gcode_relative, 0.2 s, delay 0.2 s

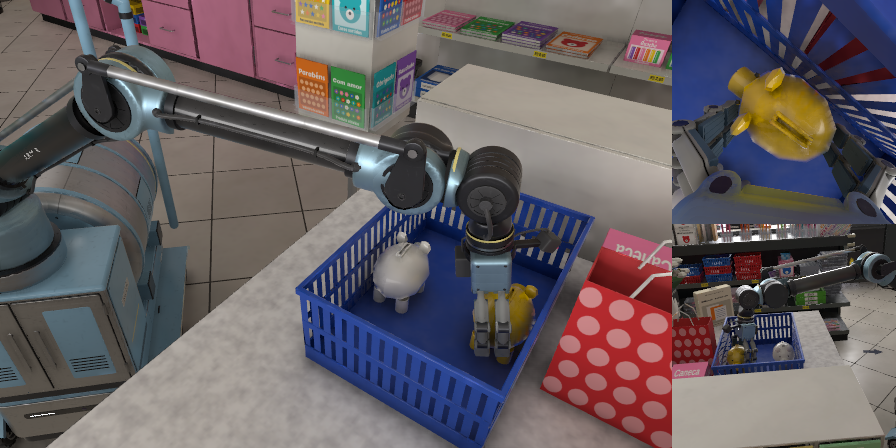R 743 884 787, 6 17 -98, 94 -34 0, 120. Camera 1239 546 1392, -78 14 -61, 17 98 1

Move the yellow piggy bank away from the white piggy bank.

G91 G1 X0.0 Y0.0 Z0.0 A0.1 B0.4 C0.0 S71.6
